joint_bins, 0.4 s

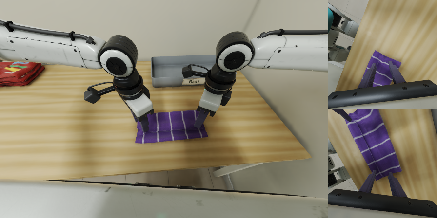R joints 103 37 -100 117 98 -84 13, 383 -125 65, 0 0 -100, 91 -41 0, 46. L joints 106 33 -102 121 100 -81 37, 352 100 65, 0 0 -100, 75 66 0, 46. Torso joints 274. Base. Head 3 53. Camera 144 4 435, 60 3 -80, 5 -100 0

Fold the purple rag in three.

131 125 122 122 129 132 178 71 128 128 125 123 128 130 181 70 128 128 128 128 128 128
